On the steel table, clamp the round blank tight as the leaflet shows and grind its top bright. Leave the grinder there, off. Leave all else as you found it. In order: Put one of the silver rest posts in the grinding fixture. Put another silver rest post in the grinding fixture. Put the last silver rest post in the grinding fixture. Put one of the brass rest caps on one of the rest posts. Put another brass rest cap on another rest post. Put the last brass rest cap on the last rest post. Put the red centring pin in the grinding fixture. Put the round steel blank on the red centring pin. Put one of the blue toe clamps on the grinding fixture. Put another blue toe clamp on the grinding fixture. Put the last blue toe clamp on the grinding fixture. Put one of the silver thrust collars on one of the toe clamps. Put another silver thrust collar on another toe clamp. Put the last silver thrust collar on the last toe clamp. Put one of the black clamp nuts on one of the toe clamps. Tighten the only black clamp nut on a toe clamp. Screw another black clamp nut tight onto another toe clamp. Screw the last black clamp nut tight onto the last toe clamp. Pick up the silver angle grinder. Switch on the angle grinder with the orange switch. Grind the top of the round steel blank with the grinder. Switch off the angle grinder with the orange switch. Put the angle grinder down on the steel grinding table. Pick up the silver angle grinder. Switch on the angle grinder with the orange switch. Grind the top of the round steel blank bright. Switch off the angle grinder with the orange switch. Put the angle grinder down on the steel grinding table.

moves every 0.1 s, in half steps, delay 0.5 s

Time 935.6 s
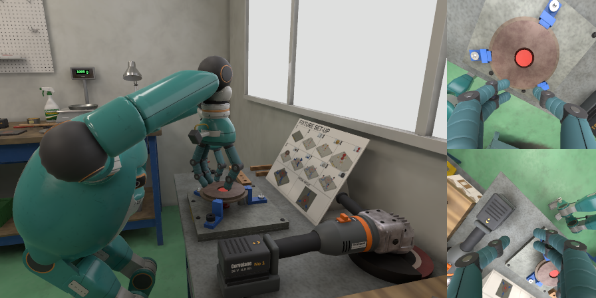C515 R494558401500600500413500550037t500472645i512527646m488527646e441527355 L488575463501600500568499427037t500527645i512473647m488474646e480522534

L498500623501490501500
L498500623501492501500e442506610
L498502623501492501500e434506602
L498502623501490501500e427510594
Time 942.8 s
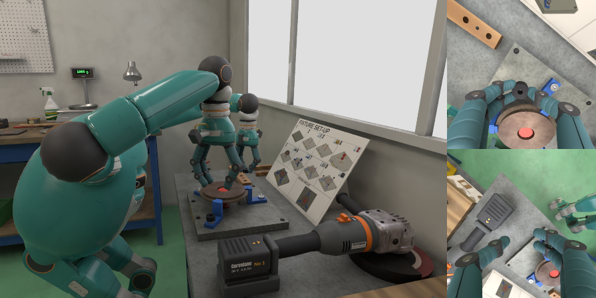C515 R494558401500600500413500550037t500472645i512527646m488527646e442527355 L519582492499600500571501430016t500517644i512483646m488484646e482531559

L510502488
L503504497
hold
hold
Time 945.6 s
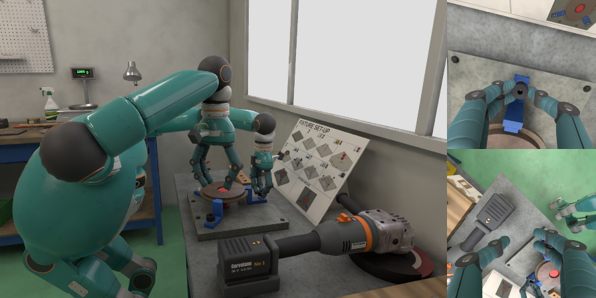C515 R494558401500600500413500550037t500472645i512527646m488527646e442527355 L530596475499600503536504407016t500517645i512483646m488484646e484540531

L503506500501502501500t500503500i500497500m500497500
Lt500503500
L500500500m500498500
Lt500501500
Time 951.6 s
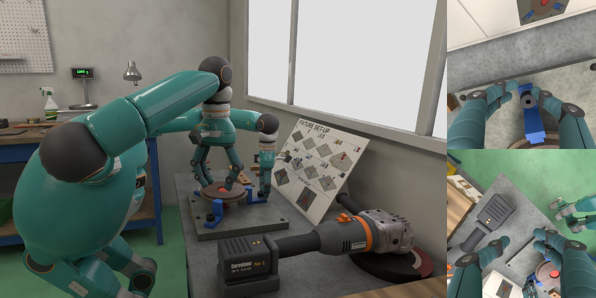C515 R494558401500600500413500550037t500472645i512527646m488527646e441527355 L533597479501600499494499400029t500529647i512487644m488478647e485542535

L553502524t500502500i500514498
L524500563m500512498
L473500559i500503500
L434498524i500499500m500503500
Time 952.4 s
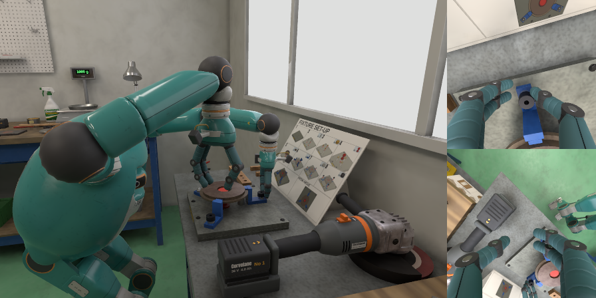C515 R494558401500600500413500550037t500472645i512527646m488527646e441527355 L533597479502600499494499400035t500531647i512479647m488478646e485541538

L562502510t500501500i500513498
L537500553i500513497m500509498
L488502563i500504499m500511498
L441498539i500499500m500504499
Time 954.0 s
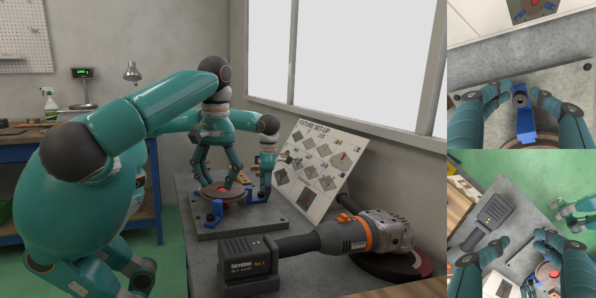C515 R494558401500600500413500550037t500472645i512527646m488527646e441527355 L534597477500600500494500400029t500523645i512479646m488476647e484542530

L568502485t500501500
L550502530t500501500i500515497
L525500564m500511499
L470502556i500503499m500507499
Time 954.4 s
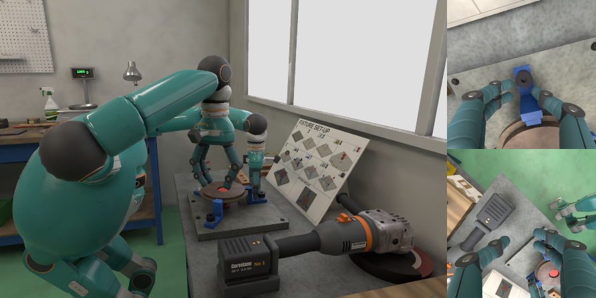C515 R493557401500600500413500550037t500472645i512527646m488527646e441527355 L524597474500600500494500400028t500524646i512478647m488479646e485541539

L433500519i500499501m500502500
L430502470
L476498440t500488498
L528500443t500496500
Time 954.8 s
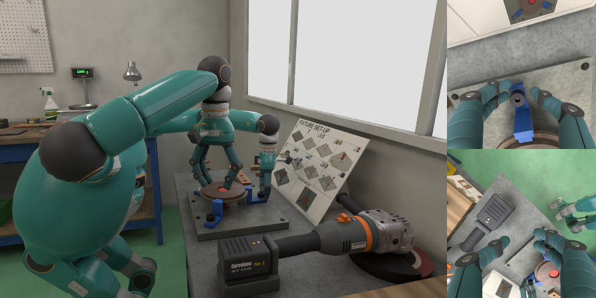C515 R494558401500600500413500550037t500472645i512527646m488527646e441527356 L534597475500600500494500400029t500523645i512478646m488475647e484542529

L566502473t500499500i500503499
L559502516t500501500i500514497
L537500559i500514497m500509498
L484502562t500501500i500504499m500510498
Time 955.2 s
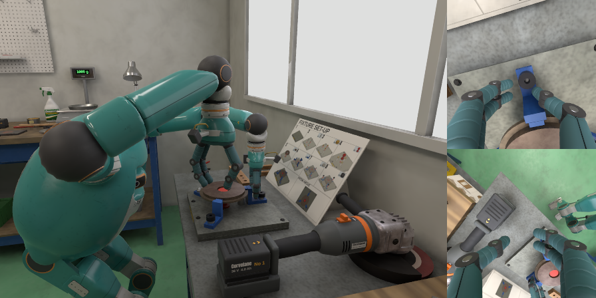C515 R493557401500600500413500550037t500472645i512527646m488527646e441527355 L524597473500600500494500400029t500523645i512475647m488478647e485541536

L440500535i500500501m500503499e506486582
L444502496t500495499i500498501e499488528
L491500476t500485497m500499500
L521498469t500488498
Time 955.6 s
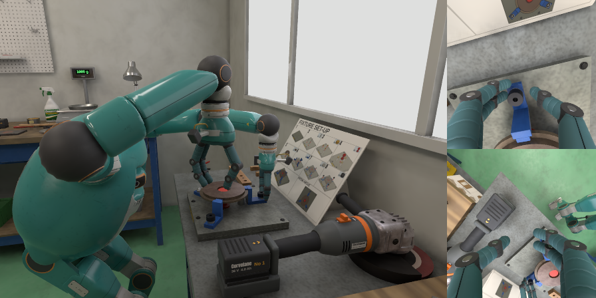C515 R494558401500600500413500550037t500472645i512527646m488527646e442527356 L534597474500600500494500400030t500523645i512477647m488474648e484542528

hold
Lt500495499
hold
L501500501500498500500t500498499
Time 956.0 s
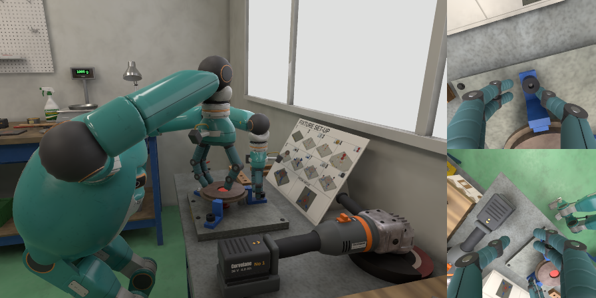C515 R493557401500600500413500550037t500472645i512527646m488527646e441527355 L527597478501600500494500400032t500528646i512479647m488479646e485540541

L503500500500468500500t500499500
L503498500500426500500
L500496500500402500500t500499500
L499496501501396501500i500502500m500501501
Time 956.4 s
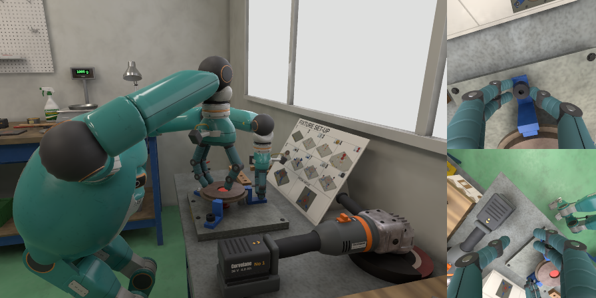C515 R494558401500600500413500550037t500472645i512527646m488527646e441527355 L529597475500600500494500400025t500520645i512478647m488478646e485541535

L500498500501426501500t500501500i500506500m500504500
L500498500500468500500m500505500
Li500506500m500506500
Li500506500m500505500
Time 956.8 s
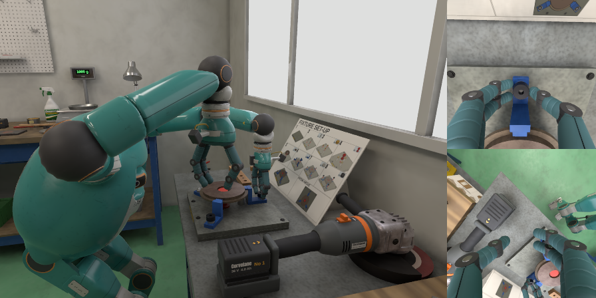C515 R494558401500600500413500550037t500472645i512527646m488527646e441527355 L530597475500600500530500405025t500521645i512478647m488478646e485540535

Li500501499m500505500
Lm500506500
Lt500493498i500507497m500505498
Lt500484494i500515495m500511495
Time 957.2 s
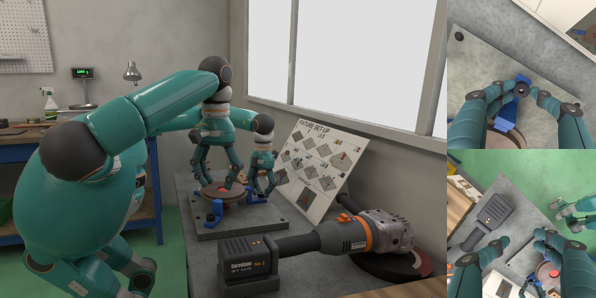C515 R494558401500600500413500550037t500472645i512527646m488527646e441527355 L530597475500600500568500426022t500522645i512483647m488482647e485539535

Lt500481493i500517494m500513494
Lt500483493
L500500500500520500500
L500500500500546500500
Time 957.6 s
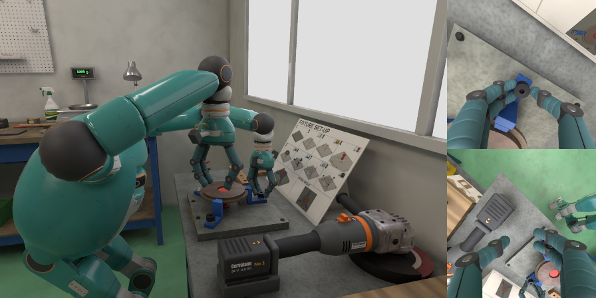C515 R494558401500600500413500550037t500472645i512527646m488527646e441527355 L529596475500600500567500426020t500522645i512484647m488485647e485539535

L500500500500564500500t500483493m500513495
L501500499500576500500t500480492i500518493m500514494
L501500499499582499500t500478490i500521491m500516493
L501500499499582499500t500476489i500522490m500516492
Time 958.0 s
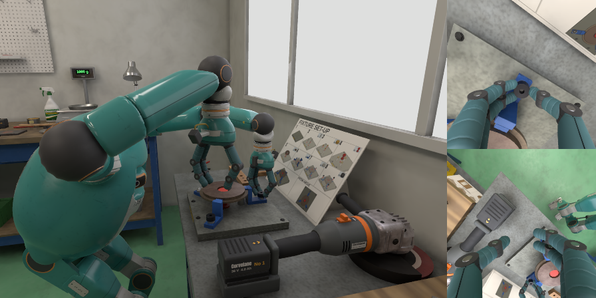C515 R494558401500600500413500550037t500472645i512527646m488527646e441527355 L529597475500600500566500425017t500520645i512485647m488486646e485539535

L501500499499578499500t500477489
L504500499499570499500i500524490m500514494
L507498499499546499500t500478490i500526489m500512494
hold
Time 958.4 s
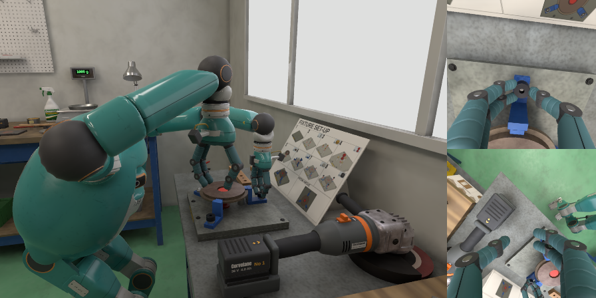C515 R494558401500600500413500550037t500472645i512527646m488527646e441527355 L529597475500600500522500402016t500520645i512485647m488487646e485540534

L509498497499504499500i500528488m500509496
hold
Lt500481492i500524490m500508497
Lt500491497i500512496m500503498
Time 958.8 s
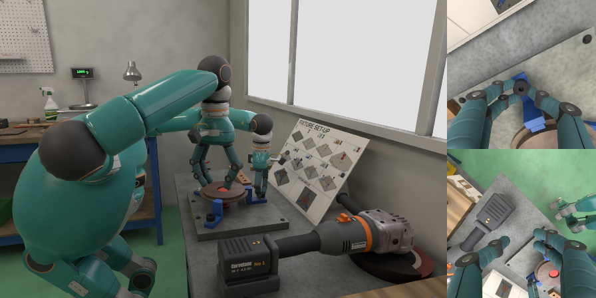C515 R493558401500600500413500550037t500472645i512527646m488527646e441527355 L528597476500600500466500406014t500518644i512482647m488492645e485541535

Lt500501500i500500501m500499500
Lt500502500i500498500m500498500
Lt500503500i500497500m500498500
L507500499500500500500t500503500i500497499m500498499
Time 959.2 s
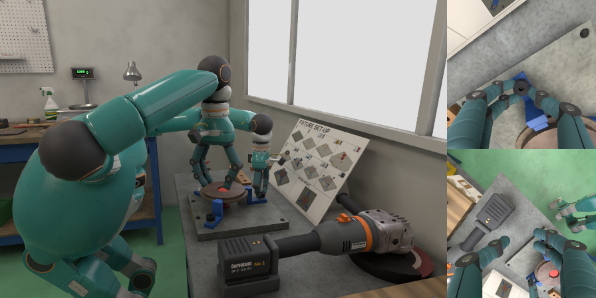C515 R493558401500600500413500550037t500472645i512527646m488527646e441527355 L528597476500600500465500406014t500518644i512482647m488492645e485541535

L506500497m500499499
Li500498500
hold
L500492500t500498499i500499500m500502498
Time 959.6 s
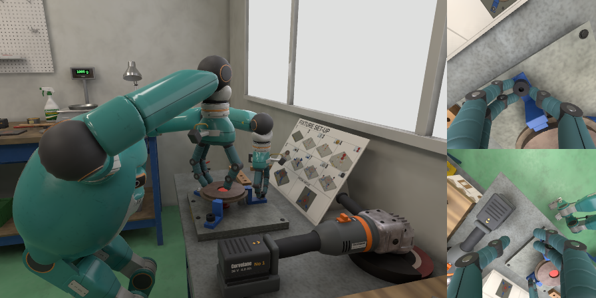C515 R494558401500600500413500550037t500472645i512527646m488527646e441527355 L529597475500600500464500407019t500520644i512480648m488488646e485541535

L500482500t500497500
L499462501m500503498
L496444507500498500500t500499500i500499500m500498500
L489426524500496500500t500502501m500493502
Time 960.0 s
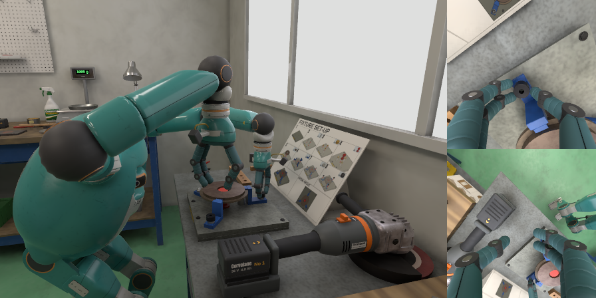C515 R494558401500600500413500550037t500472645i512527646m488527646e441527355 L529597475500600500464500407025t500523645i512477647m488485646e485541535

L481414541500494500500i500500499m500492503
R498504513500496500500 L475406555500492500500t500503501i500501499
R495508532500490500500 L470406564500492500500m500497501
R490516562500482500500 L466424574501490501500m500498500
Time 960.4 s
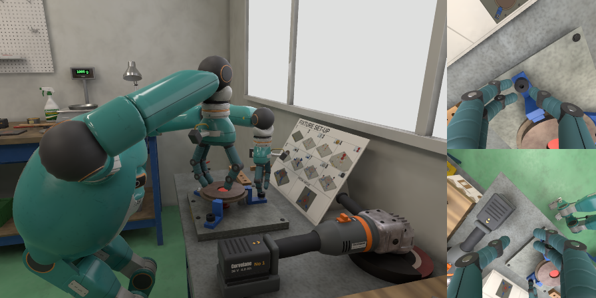C515 R494558401500600500413500550037t500472645i512527646m488527646e441527355 L529591476500600500464500407021t500520644i512477647m488487644e485539535

R488524592500472500500 L460446585501490501500
R484530611500466500500 L452472598500488503500e473484605
R483532621500464500500 L448490608500488503500e464490614
R481532623500464500500 L448498610501488501500
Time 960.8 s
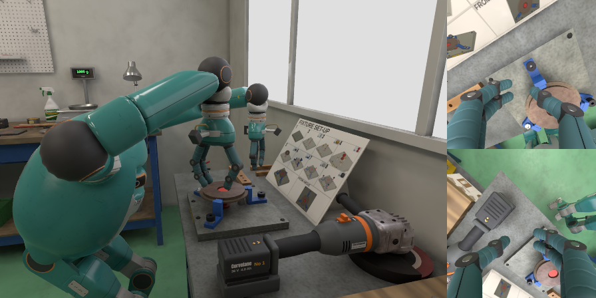C515 R493558403500600500412500548037t500472645i512527646m488527646e442527356 L525572485501600500469500405027t500523645i512477647m488479646e483529543

R480532621500464500500e579486566 L448500610501486501500
R481534620501464499500 L446502612500486503500
R483534621503462500500 L446502612499488501500
R481534623501462501500 L446500612500488500500
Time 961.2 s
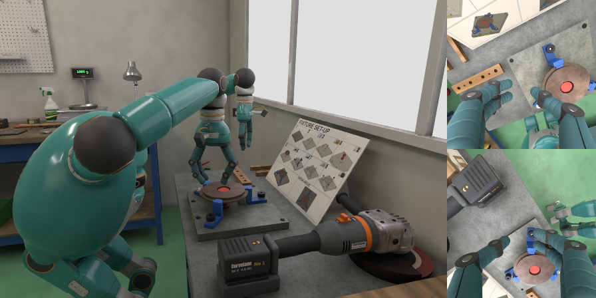C515 R490564423500600499404500528037t500472645i512527646m488527646e451526360 L515561505501600500477500403029t500523645i512477647m488478646e478523563

R481534623500464500500 L448500610501488501500
R480534621500464500500e559504615 L448500610500488503500e410506577
R481534620501464499500e548506617 L448500610501488501500e402504568
R481532620501464499500e538512621 L448504605501488501500e402510560
